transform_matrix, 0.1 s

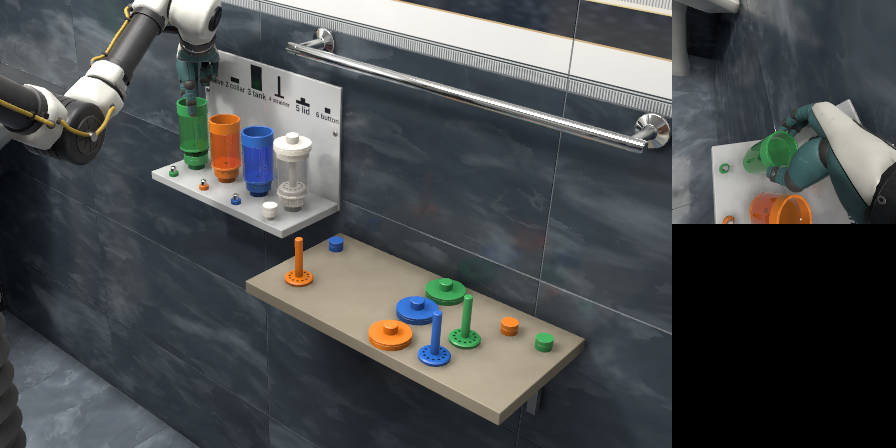R 639 -133 189, -1 0 -100, 79 61 -1, 47, tips 15 16 124, 24 77 125, 7 79 125, -11 43 56, -22 41 51. Base. Camera -649 -1080 760, 79 40 -46, 45 -89 2
matrix: -0.609 0.793 -0.013 0.639 0.793 0.609 -0.002 -0.133 0.006 -0.012 -1.000 0.189; gripper: 0.047; thumb: 0.015 0.016 0.124; index: 0.024 0.077 0.125; middle: 0.007 0.079 0.125; ring: -0.011 0.043 0.056; little: -0.022 0.041 0.051
base: 0.000 0.000 0.000

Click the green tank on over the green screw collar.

matrix: -0.611 0.792 -0.007 0.641 0.792 0.611 -0.006 -0.135 -0.001 -0.009 -1.000 0.187; gripper: 0.032; thumb: 0.020 0.064 0.105; index: 0.021 0.051 0.119; middle: 0.006 0.054 0.116; ring: -0.011 0.044 0.055; little: -0.021 0.041 0.051
